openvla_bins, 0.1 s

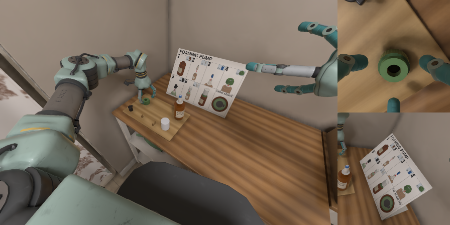R 267 -119 300, -31 -47 83, 95 -20 24, 142, tips 0 -82 147, 71 41 147, -71 41 147. L -147 -97 784, 0 68 73, -69 -53 49, 72, tips 0 44 147, 38 -22 147, -38 -22 147. Base. Head 20 47. Camera 1367, 0 -68 -73

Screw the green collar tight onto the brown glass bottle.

128 128 128 128 128 128 255 128 128 128 128 128 128 128 128 128 128 131 132 128 128 128 113 128 127 128 126 128 128 129 129 128 128 128 128 128 128
